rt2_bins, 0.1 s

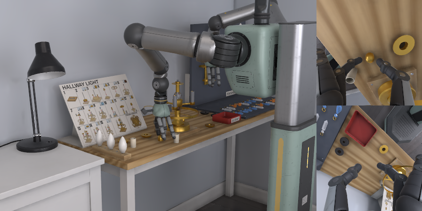R 482 -276 215, 0 -1 -100, -68 73 -1, 37, tips 0 -28 145, 23 103 129, 0 27 146, -23 102 129. L 468 142 35, 0 0 -100, 90 -44 0, 34, tips 0 27 145, 23 -102 130, 0 -25 147, -23 -102 130. Base. Camera -858 1639 630, 65 -73 -23, -75 -67 0

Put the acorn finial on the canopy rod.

0 128 128 128 128 128 128 180 128 128 128 128 128 128 128 128 128 128 128 128 128 128 125 128 128 128 187 128 128 128 128 128 128 128 128 128 128 128 128 128 128 128
